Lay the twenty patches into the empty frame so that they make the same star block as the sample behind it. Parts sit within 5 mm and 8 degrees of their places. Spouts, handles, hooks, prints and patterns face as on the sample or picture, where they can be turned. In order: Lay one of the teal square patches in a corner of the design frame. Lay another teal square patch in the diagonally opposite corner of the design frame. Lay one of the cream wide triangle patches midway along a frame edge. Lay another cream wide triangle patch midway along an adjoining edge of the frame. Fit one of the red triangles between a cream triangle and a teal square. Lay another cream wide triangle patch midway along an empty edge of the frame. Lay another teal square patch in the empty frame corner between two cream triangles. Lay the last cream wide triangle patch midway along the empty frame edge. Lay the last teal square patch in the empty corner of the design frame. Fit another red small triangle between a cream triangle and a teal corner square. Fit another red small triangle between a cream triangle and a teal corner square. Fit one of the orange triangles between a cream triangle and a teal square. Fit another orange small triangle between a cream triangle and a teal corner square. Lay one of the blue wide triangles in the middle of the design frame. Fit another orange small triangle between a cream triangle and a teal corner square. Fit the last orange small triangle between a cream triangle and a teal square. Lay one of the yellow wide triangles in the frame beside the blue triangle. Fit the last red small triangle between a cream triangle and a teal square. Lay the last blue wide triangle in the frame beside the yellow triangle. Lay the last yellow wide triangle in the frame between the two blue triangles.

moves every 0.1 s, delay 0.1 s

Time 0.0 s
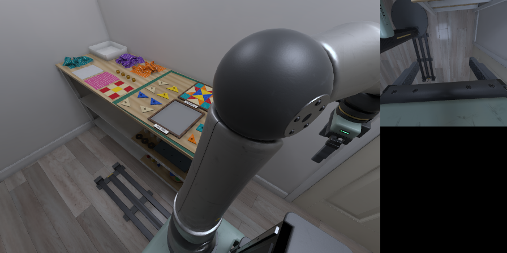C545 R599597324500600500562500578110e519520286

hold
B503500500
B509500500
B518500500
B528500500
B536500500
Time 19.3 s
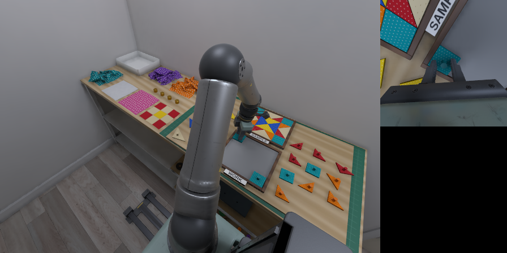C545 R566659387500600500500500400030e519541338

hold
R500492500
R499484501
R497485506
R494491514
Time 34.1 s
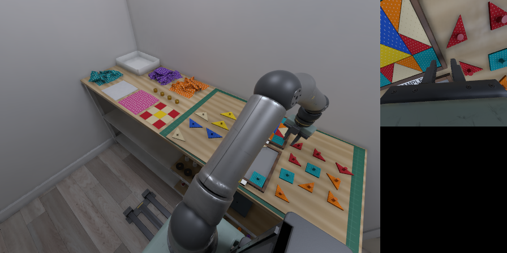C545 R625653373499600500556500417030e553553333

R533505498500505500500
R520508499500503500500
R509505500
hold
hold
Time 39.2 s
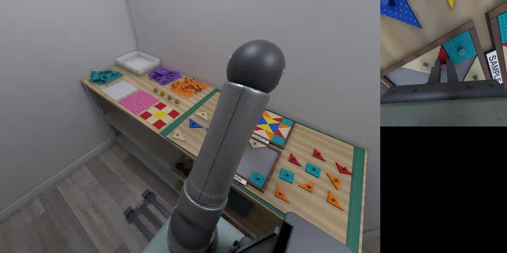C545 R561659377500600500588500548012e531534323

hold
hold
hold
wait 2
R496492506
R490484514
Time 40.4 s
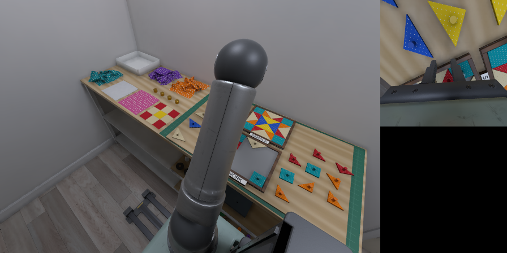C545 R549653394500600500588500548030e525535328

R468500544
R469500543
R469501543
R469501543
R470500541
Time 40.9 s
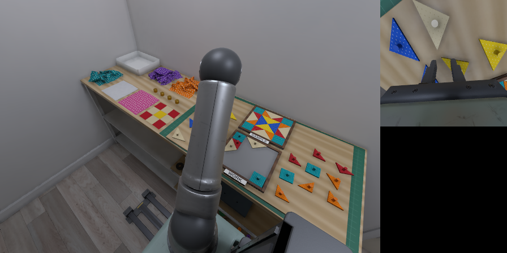C545 R530653421500600500588500548030e518547345

R475501533
R482503524
R491505513
R497507505
hold
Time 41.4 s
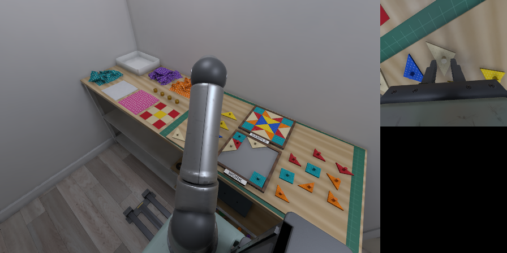C545 R522655432500600500588500548030e514554352

hold
hold
hold
R500507500
R500512500
R500512500
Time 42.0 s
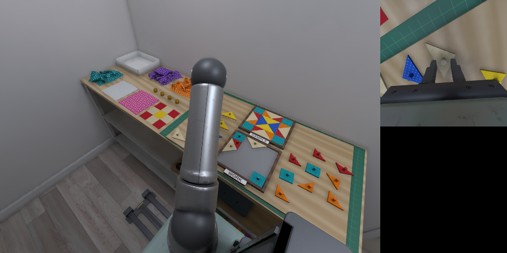C545 R522657432500600500588500548030e514555353

R500508500
R500504500
hold
R500500500500500500470
hold
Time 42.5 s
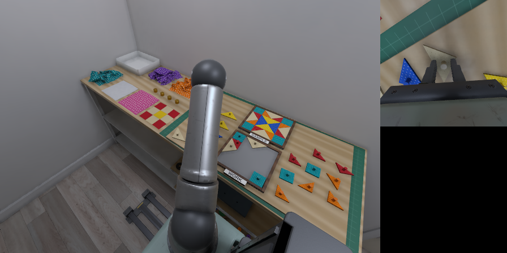C545 R522660432500600500588500548030e514556354

hold
hold
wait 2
R503493493
R507484484
R512478471500499500500
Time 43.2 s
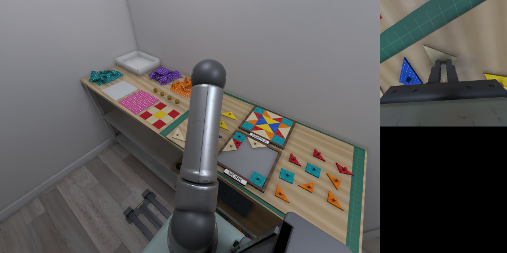C545 R522659431500600500588500548012e514555353

R515479460e509468468
R518486452499499500500
R519494449499498500500
R519499450
R520500449500499500500
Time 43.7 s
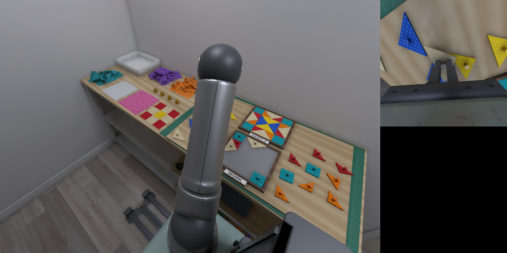C545 R531651409500600500587500550012e518540336

R520500449499499500500
R519500449499498500500
R519500449
R520500449500499500500
R520500449500499500500
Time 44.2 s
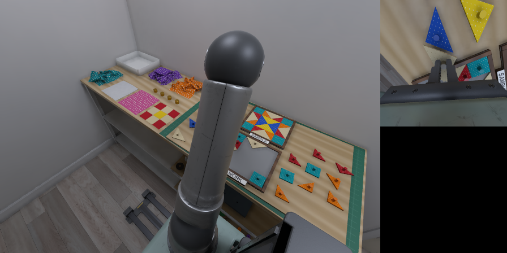C545 R541651381500600500585500552012e520529319

R520500449499498500500
R520500449
R519502451500499500500
R517507455500499500500
R514511463
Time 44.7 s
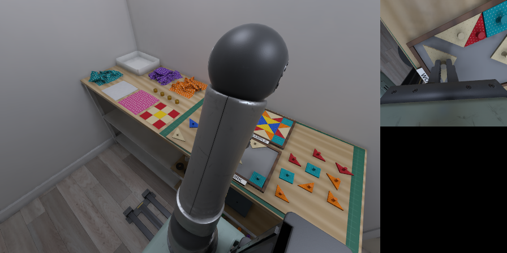C545 R552652353500600501584500554012e520524304

R509512477499499500500
R505509488
R502505496
R501501499
hold
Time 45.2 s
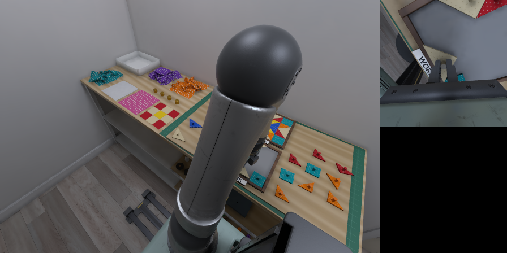C545 R556656341500600500583500555012e522524302

hold
R500501501
R500502501
R500504501
R499505500
R499505499
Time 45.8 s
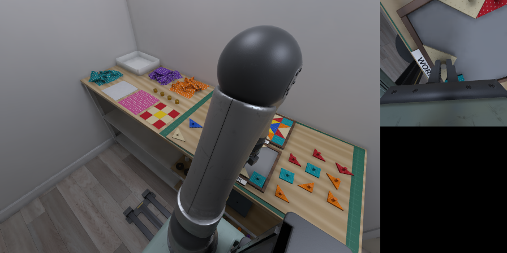C545 R556657341500600500583500555012e523524303

R499504497
hold
hold
hold
R500500499500500500518
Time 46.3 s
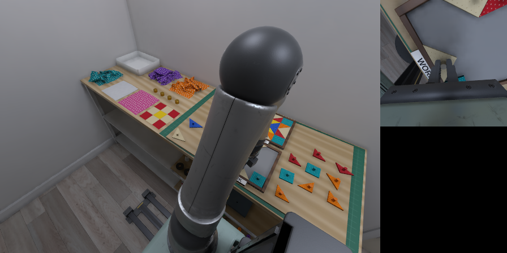C545 R556659341500600500583500555012e523524303

hold
R500500500
hold
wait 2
R501492500
R503484500
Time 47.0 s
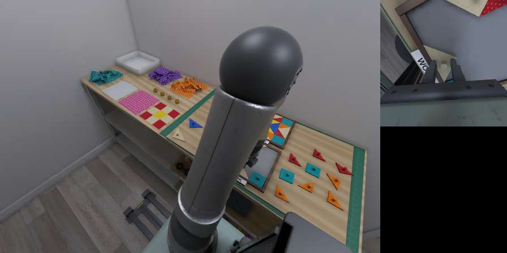C545 R556659340500600500583500555030e523524302

R511486498
R522492497
R535496496
R544499495
R548500494
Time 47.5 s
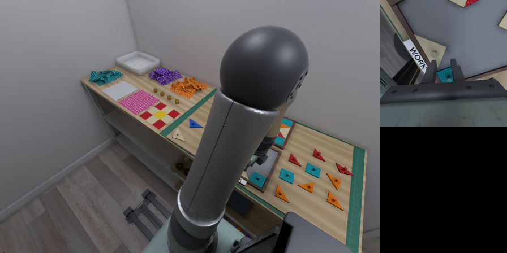C545 R565653339500600500583500555030e524524301

R549500493e526509503
R549500493
R549500494
R546501494
R542503494
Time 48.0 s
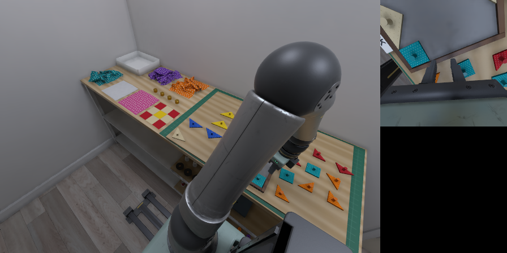C545 R592653335500600500583500555030e538529303

R531506496
R520507498
R509505499
hold
hold
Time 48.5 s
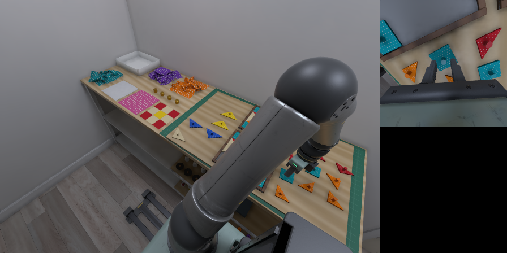C545 R607656333500600500583500555030e548534305

hold
R500506500
R500511500
R500511500
R500508500
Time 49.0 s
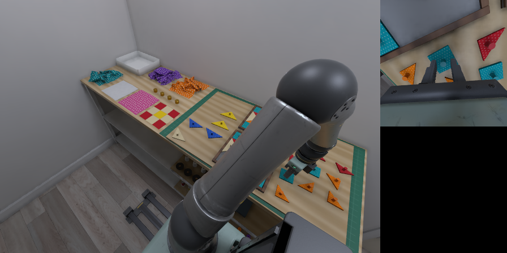C545 R607659333500600500583500555030e549535306

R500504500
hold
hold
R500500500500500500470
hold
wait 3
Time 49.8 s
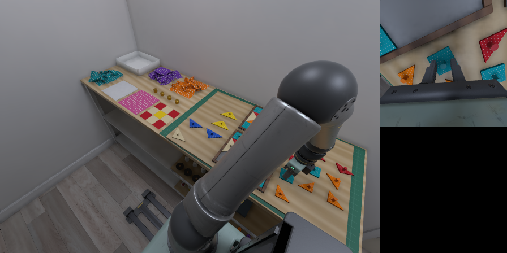C545 R607660333500600500583500555030e550536306

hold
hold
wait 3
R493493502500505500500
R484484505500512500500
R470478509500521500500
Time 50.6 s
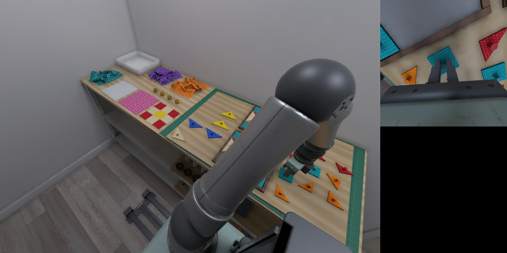C545 R603657334500600500588500548012e546534306

R459478513500530500500
R451486515500535500500
R449495516500537501500
R448500516500539501500
R447500516500539501500
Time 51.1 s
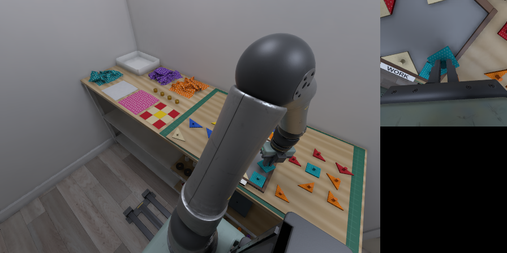C545 R581651342500600500600500492012e530527306

R448500517500538500500
R449500517500538500500
R448501516500538501500
R451502515500537501500
R460507512500531501500
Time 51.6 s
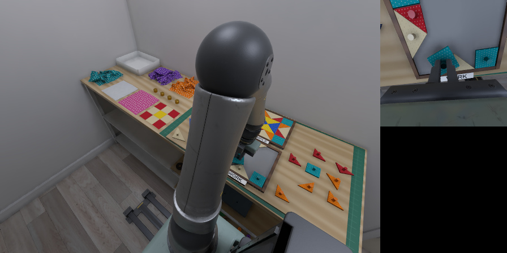C545 R552651351500600500570500428012e515524306

R471511509500522500500
R484512505500512500500
R494509502
hold
R500501500500501500500
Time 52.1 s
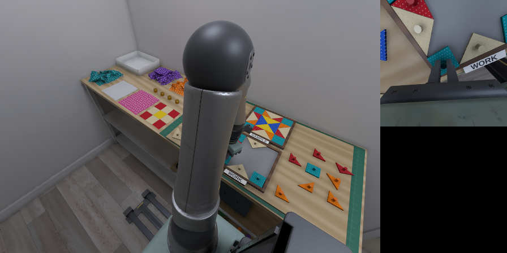C545 R541656354500600500547500412012e511524310

hold
hold
R501501500500501500500
R501502500500503500500e504501500
R500504501
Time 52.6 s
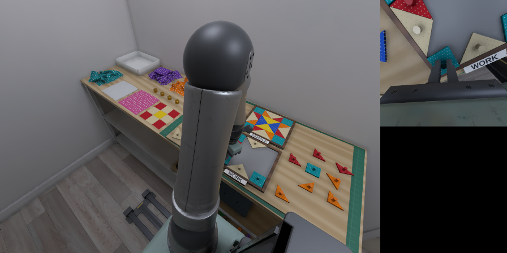C545 R541657354500600500544500410012e512525310

R500505500
R499505500
R498504499
R498502499
hold
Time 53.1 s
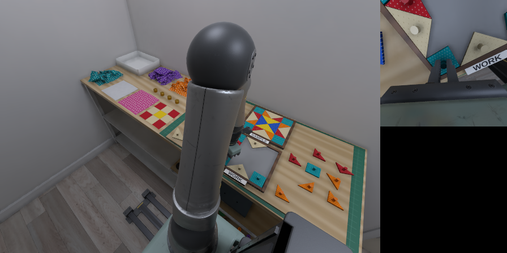C545 R541659354500600500544500410012e512525312

hold
R499500500500500500518
hold
hold
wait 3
R500492500
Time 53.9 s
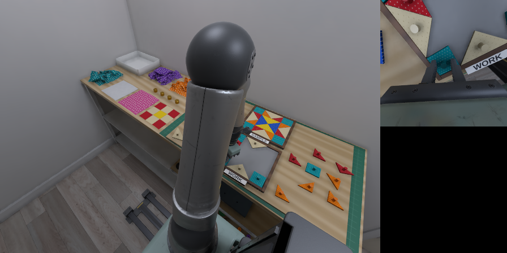C545 R540659354500600500544500410030e512525312

R498484501
R491486506
R482492512
R472497519
R465499524
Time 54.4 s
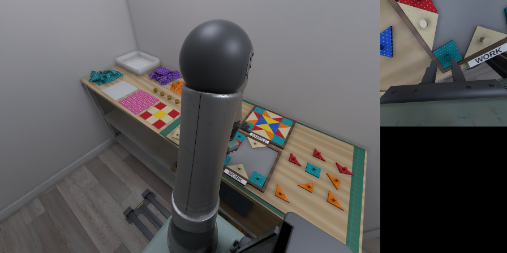C545 R536653357500600500544500410030e509524308

R461500526
R460500527
R460500526
R461500526
R460500527
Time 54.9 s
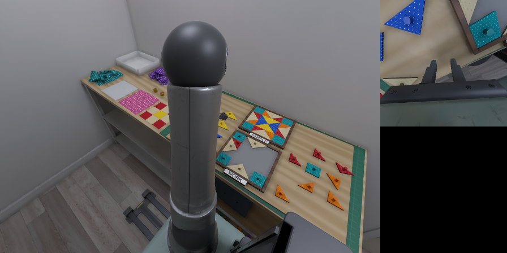C545 R516653371501600500544499410030e502526314

R460500527
R460500527
R461500526
R466502523
R472503519
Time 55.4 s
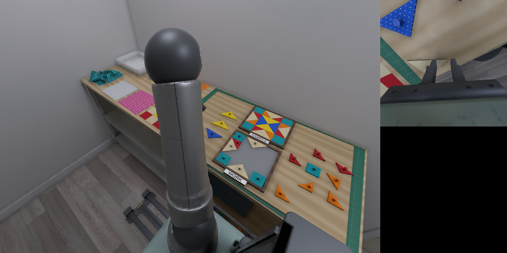C545 R494653386501600500544499410030e493530323

R482505512
R491507506
R497505503
hold
hold
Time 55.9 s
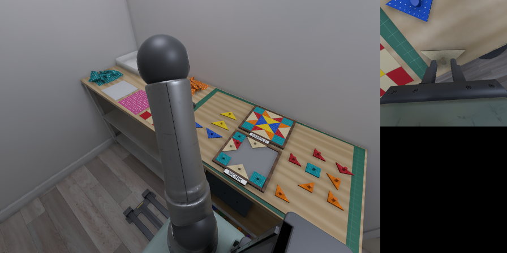C545 R485656392501600500544499410030e489534328

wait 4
R501500499
hold
hold
hold
R500505500
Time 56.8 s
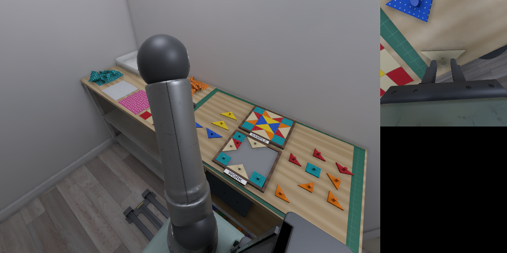C545 R485656392500600500544500410030e489533328

R500511500
R500512500e503504508
R500508500e503503506
R500504500
hold
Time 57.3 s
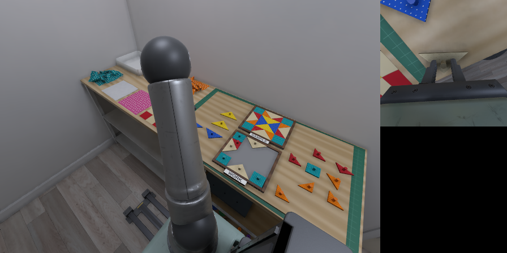C545 R485660392500600500544500410030e489535331

hold
R500500500500500500470
hold
hold
hold
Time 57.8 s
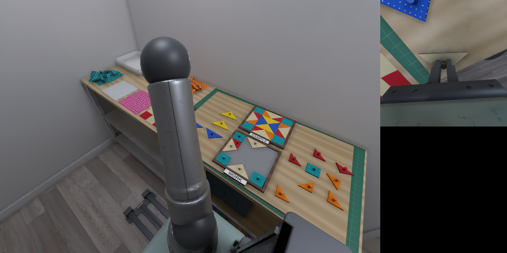C545 R485660392500600500544500410012e489535331

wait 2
R507493497500502501500
R515484493500505500500
R528479487500509500500
R538479482500512500500
R546486479500513500500
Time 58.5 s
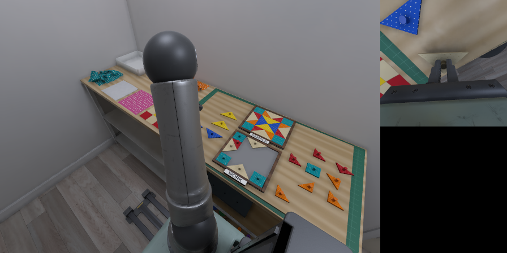C545 R497652387500600500532500405012e494530322

R548494478500514500500
R549499478500515500500
R550500477500515500500
R549501477499514500500
R549500478499514499500
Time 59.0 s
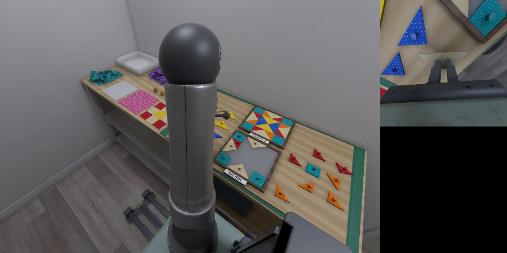C545 R523651374499600500505500400012e503526316

R549500478500515499500
R549500478500515500500
R549500478500515500500
R549500478500514499500
R549500477500514499500
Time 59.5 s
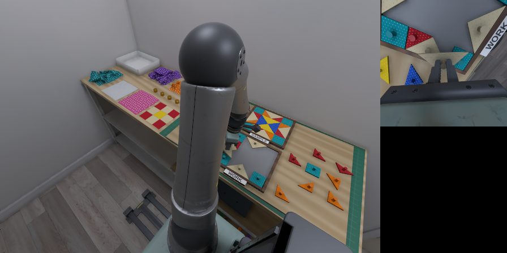C545 R548651363500600500480500402012e509526314

R549500477500515500500
R549501478499515500500e521504504
R549502478499514500500
R547507479500514500500
R543511481500513499500
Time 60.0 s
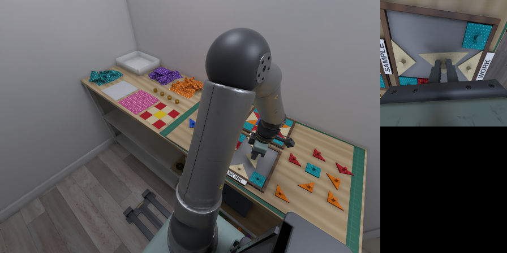C545 R575652350499600500454500411012e520528316

R532512486500509499500
R519509491500505500500
R509505496500503500500
hold
hold
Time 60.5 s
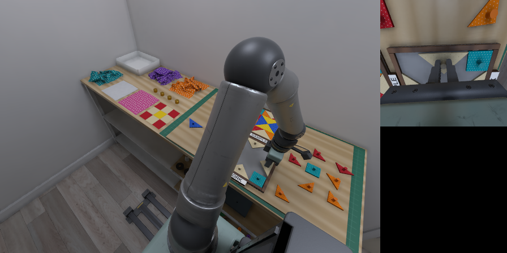C545 R587656344500600500442500418012e529533321

hold
hold
hold
R499500500
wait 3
R500504500
R500507500
R500507499
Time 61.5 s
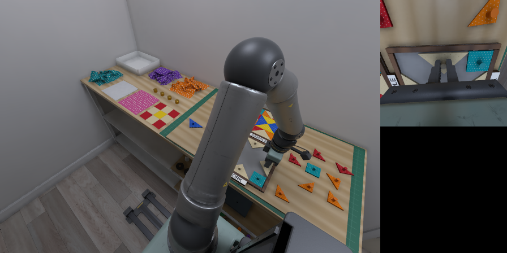C545 R587657344500600500442500418012e529533321

R501504498
hold
hold
hold
R501500500500500500518
hold
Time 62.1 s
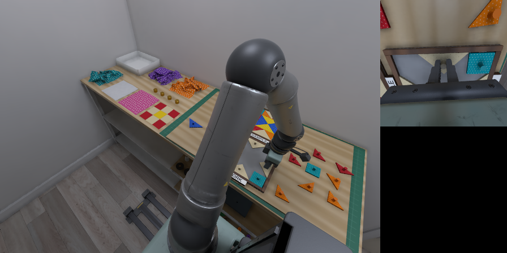C545 R587659344500600500442500418012e530534322

R500501500
hold
hold
hold
R500491500
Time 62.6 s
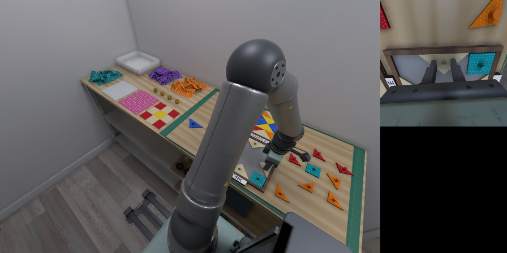C545 R587659344500600500442500418030e530534322

R503484499
R511485499
R522491499
R535496498
R545499497
